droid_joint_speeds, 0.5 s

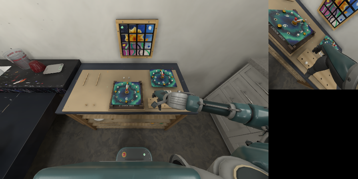R joints 64 69 -94 133 29 -58 67, 419 -160 901, 0 0 -100, 97 25 0, 87, tips 15 -6 124, 23 95 126, 6 97 125, -10 40 66, -22 39 59. Torso joints 742. Base. Head 0 54. Camera 126 -5 1454, 59 0 -81, 0 -100 0

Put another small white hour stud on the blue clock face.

[-0.08, -0.05, 0.01, -0.02, -0.13, -0.08, 0.17, 0.48, 0.000, 0.023, 0.000, 0.002, -0.038, 0.001, 0.000, -0.039, 0.000, 0.000, 0.000, 0.000, 0.000, 0.000, 0.000, 0.000, 0.000, 0.000, 0.000, 0.00, 0.00]
